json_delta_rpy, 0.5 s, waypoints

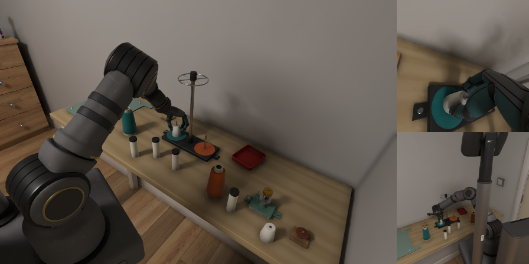R 508 256 48, 2 2 -100, 87 -48 1, 26, tips 13 18 104, 18 56 105, 3 56 105. Camera 82 -357 569, 54 61 -58, 78 -63 6

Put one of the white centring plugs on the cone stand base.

{"arm": {"position": {"x": -8.1, "y": 19.5, "z": 51.0}, "rotation": {"roll": -2.7, "pitch": 0.7, "yaw": 3.6}, "grip": 0.53, "thumb": {"thumb_x": -0.1, "thumb_y": -8.9, "thumb_z": 0.1}, "index": {"index_x": 0.0, "index_y": 11.8, "index_z": 0.1}, "middle": {"middle_x": 0.0, "middle_y": 11.1, "middle_z": 0.1}}}
